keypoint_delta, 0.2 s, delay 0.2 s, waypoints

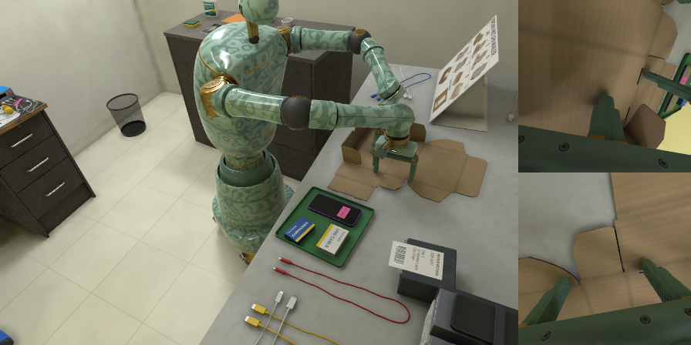R 344 791 836, 5 100 -4, -83 6 56, 100. L 315 798 965, -32 78 -54, -45 -63 -64, 0. Base. Camera 814, -7 66 75, 99 11 0

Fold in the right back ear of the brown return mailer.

R495494505500499500499499500 L500509499502502503502501503 B500500500
